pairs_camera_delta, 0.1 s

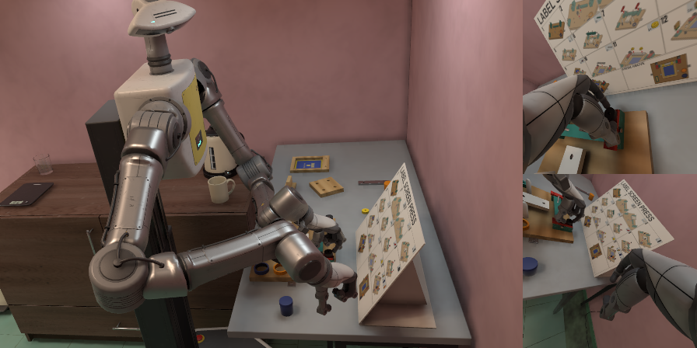R 171 304 1069, 11 89 45, 75 -37 54, 17, tips 16 27 122, 17 75 123, 7 47 80, -11 43 71. L 200 241 1387, 10 89 44, -93 24 -27, 17, tips 16 -27 122, 17 -74 123, 7 -47 80, -11 -43 71. Base. Camera 922, -11 -89 -45

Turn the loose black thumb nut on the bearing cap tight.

R: position x=+0 y=+0 z=+0 thumb thumb_x=+1 thumb_y=+1 thumb_z=+0 index index_x=+0 index_y=+0 index_z=+0 middle middle_x=+0 middle_y=+0 middle_z=+0 ring ring_x=+0 ring_y=+0 ring_z=+0 | L: position x=+0 y=-1 z=+0 rotation rx=+0.4 ry=-1.6 rz=-1.3 grip=+1 thumb thumb_x=+0 thumb_y=+0 thumb_z=+0 index index_x=+0 index_y=+0 index_z=+0 middle middle_x=+0 middle_y=+0 middle_z=+0 ring ring_x=+0 ring_y=+0 ring_z=-1
